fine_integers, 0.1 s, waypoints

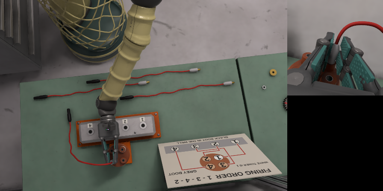R 704 -771 182, 56 -83 2, -83 -56 1, 16. Camera 779 -642 1175, -8 16 -98, 89 45 0
70376,-77150,18198,16137,-8443,16374,1644

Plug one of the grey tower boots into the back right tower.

70571,-77032,18392,16401,-8570,16193,6
